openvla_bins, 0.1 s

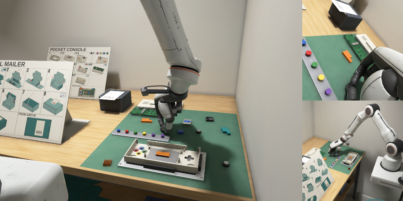R 50 107 789, 3 92 38, -23 -37 90, 0, tips 24 53 154, 26 81 157, 9 61 92, -14 58 82, -31 58 74. Base. Camera 1199, -4 -93 -36

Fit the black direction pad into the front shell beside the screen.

128 128 128 128 128 128 0 128 128 128 128 128 128 128 128 128 127 129 127 128 128 128 128 128 128
